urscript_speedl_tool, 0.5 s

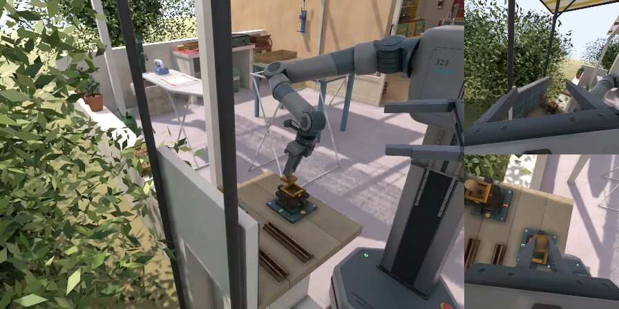R 211 636 988, -21 94 25, 76 0 65, 31. L 334 261 565, -92 12 38, 33 -30 89, 128. Camera 1583, -2 49 87, 100 4 0

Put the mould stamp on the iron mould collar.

speedl(in_tool([-0.031, -0.007, -0.008, -0.02, 0.00, 0.08]), a=5) # right
rq_move(202) # right
speedl(in_tool([0.000, 0.000, 0.000, 0.00, 0.00, 0.00]), a=5) # left
rq_move(0) # left
